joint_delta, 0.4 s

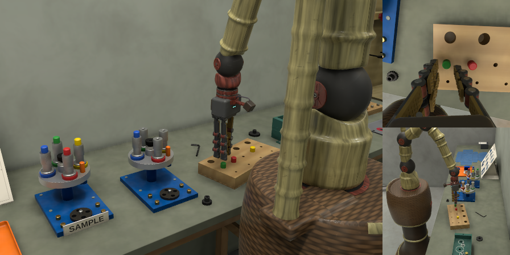R joints 6 2 44 111 1 22 -25, 427 -42 100, 0 1 -100, 31 -95 -1, 28. Torso joints 268. Base. Camera -416 675 618, 76 -53 -37, -57 -82 1

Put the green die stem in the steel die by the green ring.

R498507506497490488510500 B500500500
